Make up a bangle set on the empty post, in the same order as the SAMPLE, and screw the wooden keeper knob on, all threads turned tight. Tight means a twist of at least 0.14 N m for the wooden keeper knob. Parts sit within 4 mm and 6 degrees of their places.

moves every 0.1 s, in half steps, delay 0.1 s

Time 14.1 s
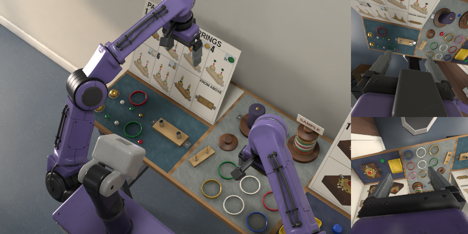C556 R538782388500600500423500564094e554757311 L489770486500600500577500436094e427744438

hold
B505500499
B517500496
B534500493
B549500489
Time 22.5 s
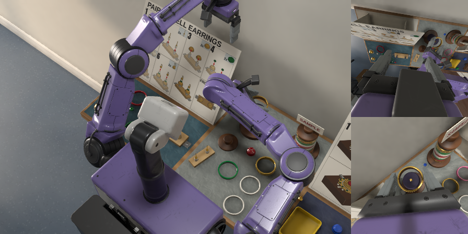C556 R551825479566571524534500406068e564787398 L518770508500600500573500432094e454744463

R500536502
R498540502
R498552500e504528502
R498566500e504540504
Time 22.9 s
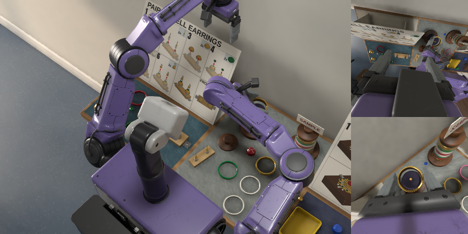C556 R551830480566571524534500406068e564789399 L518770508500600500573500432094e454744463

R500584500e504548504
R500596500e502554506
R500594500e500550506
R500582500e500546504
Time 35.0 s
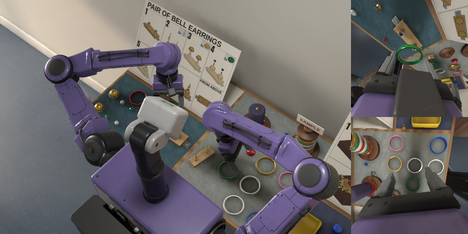C556 R534832426538591482454501411080e569762377 L478828477499597474600501500067e395785489

R462562394512548518500 L654478498e646440518
R468562408510544516500 L654482498e648454508
R472560426510538514500 L654486498e648466500
R482550450506528510500 L654490498e650476490
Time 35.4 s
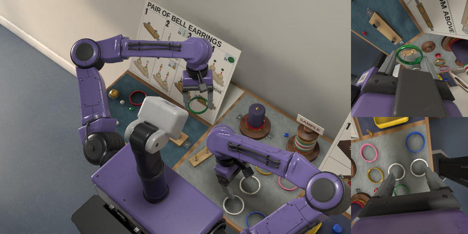C556 R528841409524595480433501426080e576764368 L502824477499596474600501500067e419773493

R488536472504520508500 L654492500e650484480
R494522488502510504500 L654498500e650496472
L650502500e648508464
L636512498502500498500e634518460
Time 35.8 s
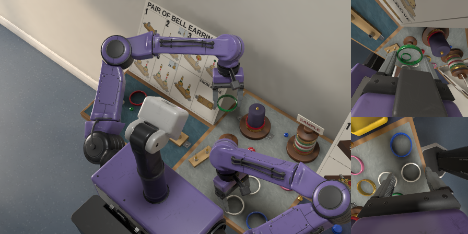C556 R526848403517596480423500436080e579768365 L526822477499596473600501500067e442770491

R500500498 L616520498e614524460
L580524500
L548522502
L522516504
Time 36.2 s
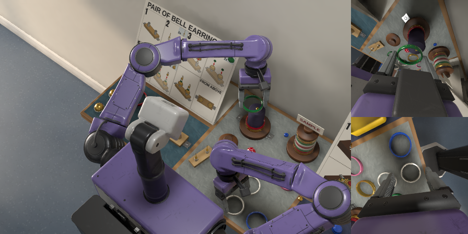C556 R526848403517597480423500436080e579768365 L545825477499596474600501499067e462773485

hold
hold
hold
L500500500
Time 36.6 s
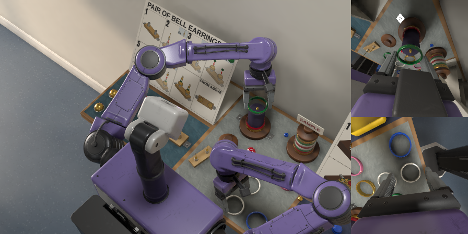C556 R526848403517597480423500436080e579768364 L548827477500597474600500500067e465774484

hold
R500512500 L500506500
R498534502 L502518500
R498552500 L502532500
R500558502 L502540500
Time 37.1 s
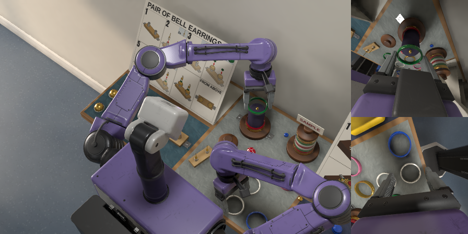C556 R526851403517597480423500436080e579769365 L548828477500597474600500500067e465774484

R500548500 L500550500
R500536500 L500566500e500532514
R500522500 L498580500
R500512500 L500586500
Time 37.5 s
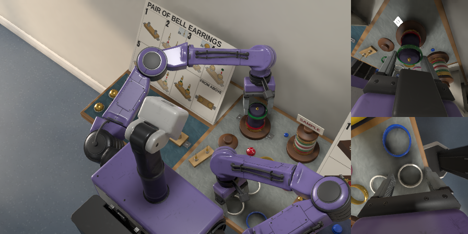C556 R526858403517597480423500436080e580772369 L548835477499597474600500499067e465777485

L500576500
L500556500
L500532498
hold
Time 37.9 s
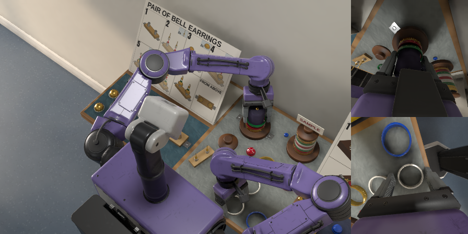C556 R526859403517597480423500436080e580773370 L549848477499597474600500500067e466783487

hold
hold
R500500500500500500482 L500500500500500500513
hold
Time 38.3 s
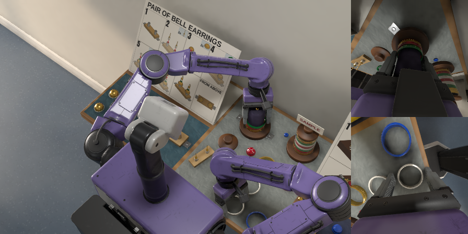C556 R526859403517597480423500436076e580773370 L548849477500597474600500500067e466783487

hold
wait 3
L500466500e496490498
L498428500e494474494
L498388502e490454488
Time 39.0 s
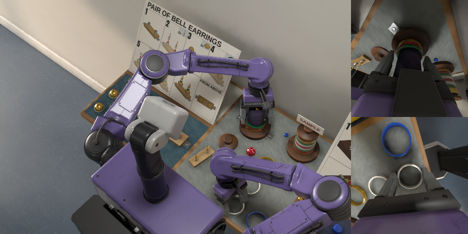C556 R526859403517597480423500436067e580773370 L549849477500597474600500500080e466783487

L490368504502500500500e488442484
L474364510506500500500e472436488
L450372518508500500500e452436496
L418396528508500500500e422446512
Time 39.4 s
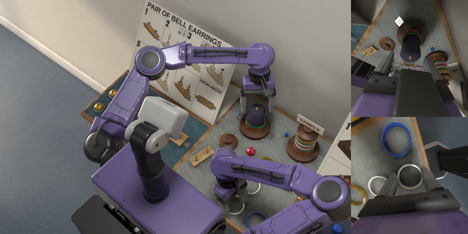C556 R526859403517597480423500436067e580773370 L547830478500597475600500500080e463775485

R498492500 L392422538508500500500e396456522
R500462504e498484486 L372454544508500502500e378474530
R502428512e492466474 L364480546506500502500e370488530
R512404542e486456478 L360500548506500502500e366504528
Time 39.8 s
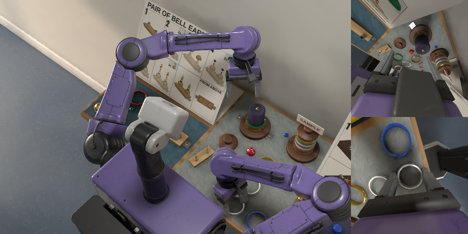C556 R526858403516597480423500436067e580773369 L533816483501598480600499500080e449767488

R522400574e478458494 L360514548508500502500e364516524
R532410604e474468518 L360524548508500502500e364528518
R538422624e470478538 L360534550508500502500e366538512
R542432634e468488550 L362540548508500502500e370548504
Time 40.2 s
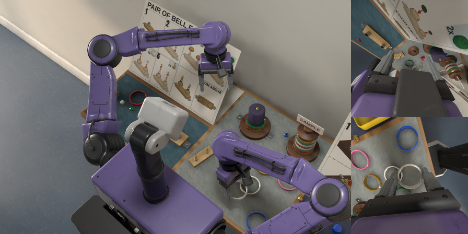C556 R528845409516597480423500436067e577767367 L514816489501599484600499500080e427769492

R544440636e466494560 L362544546508502502500e372558496
R544446638e462500566 L364546544508502502500e376566490
R544452640e456506574 L366550546508500502500
R544456642e450512580 L366554546508500502500
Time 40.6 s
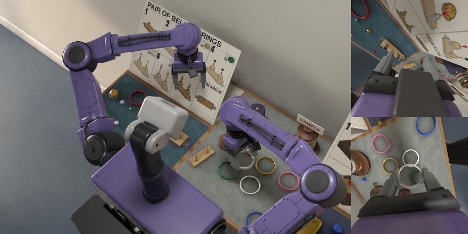C556 R534834430516596479423499436067e572765376 L492822497501599489600499500080e407777492

R546462644e444520584 L368558546508500502500
R546468644e436528590 L368560544508500502500
R546474644e424540596 L370564544508500502500
R544486632e420550594 L372568542508500502500
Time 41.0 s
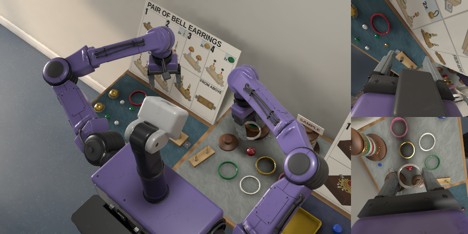C556 R542826456516596479423499436067e563767389 L469831505501600493600499500080e389791487

R538498614 L376572542508500502500
R526512580 L392570536
R516518548 L412564530506500502500
R508516520 L440552518
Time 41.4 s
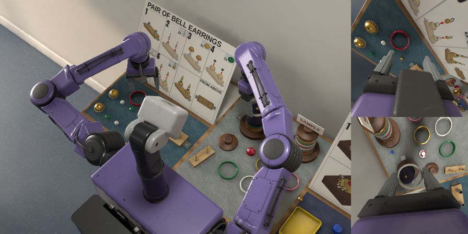C556 R548824473516596479423499436067e551775403 L451840511501600497600499500080e376808477

L466538510504500504500
L484524504
L494512502502500502500
L498504500
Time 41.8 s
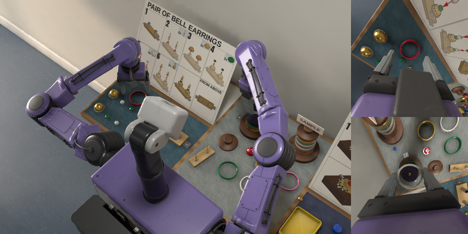C556 R549827477517597480423500436067e549778405 L442848514500600500600500500080e372814472

hold
hold
R500500500
R500506500 L502512500
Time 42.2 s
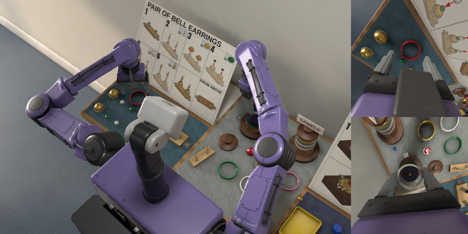C556 R549827477517597480423500436067e549778405 L441849514500600500600500500080e372814471

R500518500 L506534498
R500530500 L506552498
R500538500 L506558498
R502546500 L502550500
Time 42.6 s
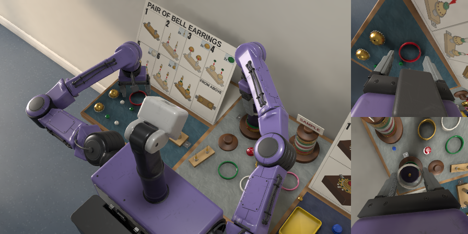C556 R549829477517597480423500436067e549778405 L442854514500600500600500500080e372815471

R502558500 L502536500
R500568500e516532500 L500522500
R500574500e516536502
R500566500e514534502
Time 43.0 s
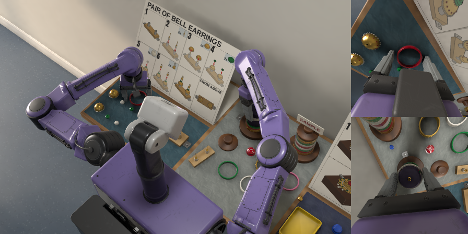C556 R549837477517597480423500436067e551782405 L442860514500600500600500500080e372816470

R500548500
R500530500
hold
hold
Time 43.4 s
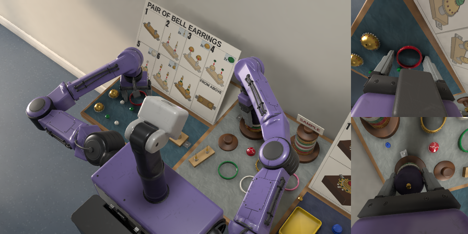C556 R549846477517597480423500436067e553786406 L442860514500600500600500500080e372817470

hold
R500500498500500500514 L500500500500500500482
hold
hold
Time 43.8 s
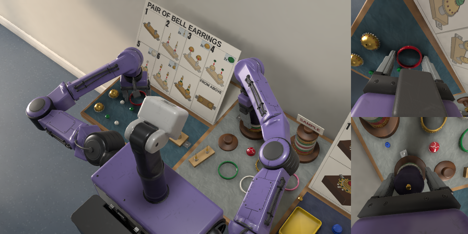C556 R549847477517597480423500436080e553786406 L442860514500600500600500500073e372817470

hold
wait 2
R500466500 L504464496
R500430500 L512432488
R498392494504504502500 L538408468
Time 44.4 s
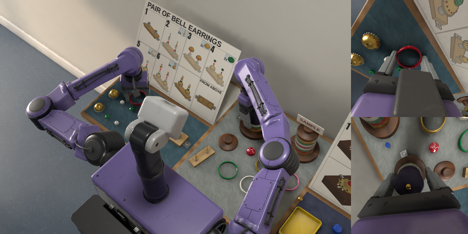C556 R549845477517597480423500436081e553786406 L442858514500600500600500500067e372816470

R496378480506510504500e506436472 L566410446
R490390448508514506500e540428444 L594424428
R486418416510518508500 L612436422
R482460386510518508500 L622446422
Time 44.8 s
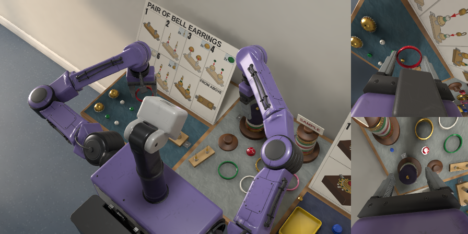C556 R548827474514597483420501440081e553777402 L453844506500600501600500500067e375809476

R478496368512520510500 L626452424
R476526362510520510500e592476378 L628456428
R476544364510520510500e586496382 L632460434
R476556368510520510500e576510388 L636462440
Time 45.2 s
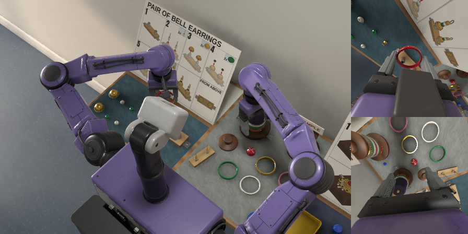C556 R545825457509599488415501447081e568767384 L470838496499600500600501500067e387793486

R478564374510520508500e566516390 L640464444
R478572376512520508500e558524394 L642468448
R478578382512518508500e550532400 L644470452
R482580400510516506500e542536416 L646472458
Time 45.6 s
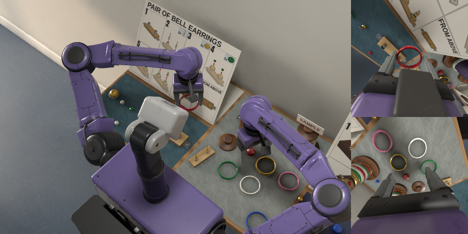C556 R542834437504600494410501457081e579769366 L491832487499600500600501500067e408777492

R484574422508514506500e532536436 L648474464
R490558452506510504500 L650476470
R494540474 L652478476
R496522488502504502500 L652482482
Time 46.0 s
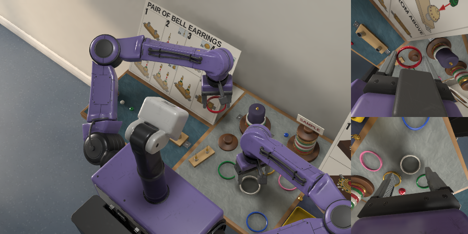C556 R539847422501600500406500465081e585774355 L517827480499600500600501500067e431768491

L650488488e642500458
R500504498 L638498494e628514460
L618506498e610524462
L584514502
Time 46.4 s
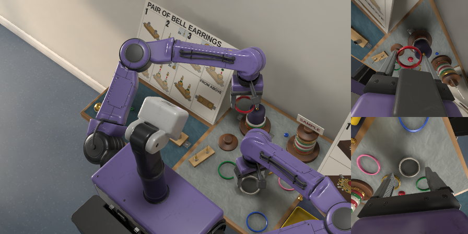C556 R539849421500600500406500466081e586776354 L537825478499600499600501500067e454767485

L550516504
L524514506
hold
hold
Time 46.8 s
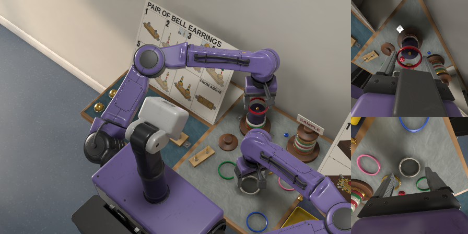C556 R539849421500600500406500466081e586776354 L548827478499600500600501500067e464770481

L500500502
hold
hold
R500522500 L500512500
R500544500 L500522500
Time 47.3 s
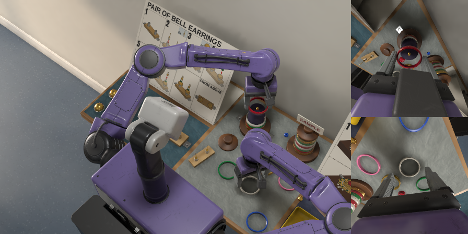C556 R539849421500600500406500466081e586776354 L549828478500600500600500500067e465770481

R500560498 L500534502
R500556500e508530516 L500536502
R500542500 L498546502e500520512
R498528500 L498554500e502526514
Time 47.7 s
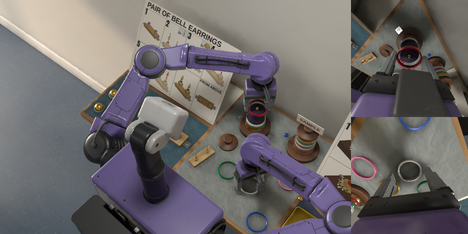C556 R539856421500600500406500466081e586779355 L549832478500600500600500500067e465771482

R500516500 L498560500e504530514
R500508500 L500558498
L500548500
L500534500
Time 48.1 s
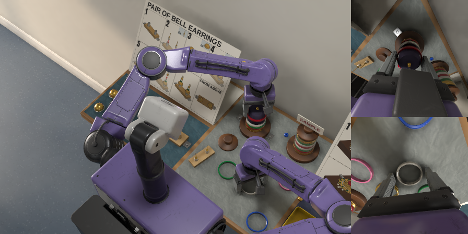C556 R539860421500600500406500466081e587781356 L548841478500600500600500500067e465775484

hold
L500508500
hold
R500500500500500500482 L500500498500500500513
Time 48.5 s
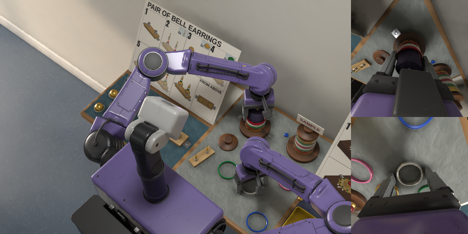C556 R539860421500600500406500466081e587781356 L548845478500600500600500500067e466777484

hold
hold
hold
L500500500
hold
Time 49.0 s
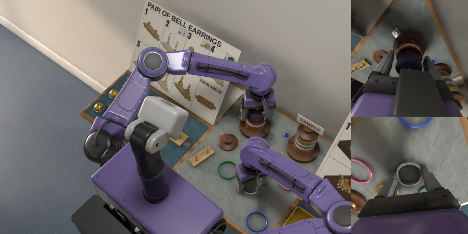C556 R539860421500600500406500466067e587782356 L548845478500600500600500500080e466777484

hold
L500466500
L498428500e494472490
L494388504e486456486
L486370506e480450484
L470366516e466446490
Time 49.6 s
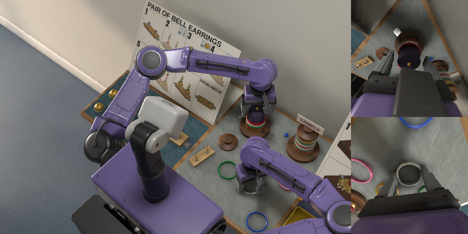C556 R539860421500600500406500466067e587782356 L548837478500600500600500500080e465773483

L450374524e450448496
L422394538e426456512
R498494500 L398418548e404466522
R498466502 L380448556e388480532
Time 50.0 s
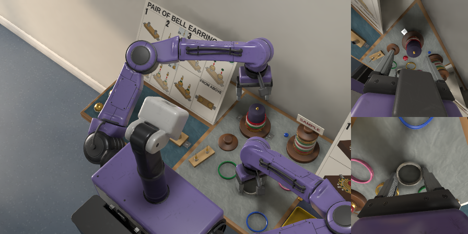C556 R539860421500600500406500466067e587782356 L542817482500600500600500500080e458765482

R500432508 L372474562e378496534
R504406532 L368496564e374510534
R510396560 L366512564e374524530
R514402590 L366522564e376534526
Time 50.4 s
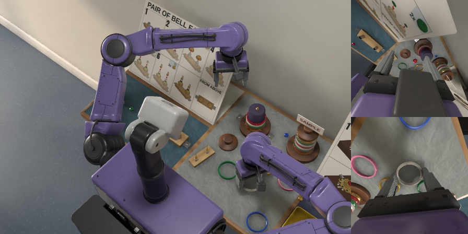C556 R539852422500600501406500466067e586778355 L523810491501600500600499500080e439763488

R516412610 L368532564e378542520
R518422622 L370538564e380550514
R518432626 L374544560e386558508
R520440630 L386544552
